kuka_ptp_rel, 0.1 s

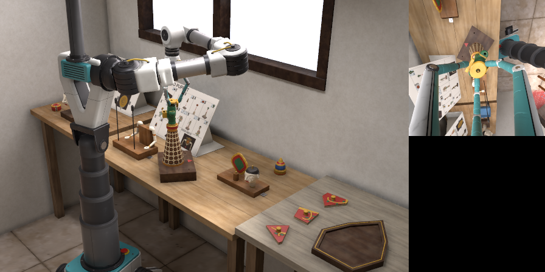R joints 105 56 -91 125 -77 94 119, 350 -161 345, -1 2 -100, -65 76 2, 45, tips 0 -28 199, 25 15 199, -25 15 199. Torso joints 398. Base. Camera -1298 -1364 1104, 77 48 -42, 53 -85 0

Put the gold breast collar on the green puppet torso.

GRIP(30.0)
